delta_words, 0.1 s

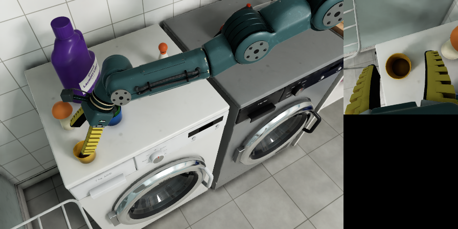R -259 654 390, -54 79 -29, -47 0 88, 77. Base. Camera 734, -1 81 58, 100 1 0

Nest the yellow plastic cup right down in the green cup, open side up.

R left 2 near 2 tipaway 0 close 1 B500500500
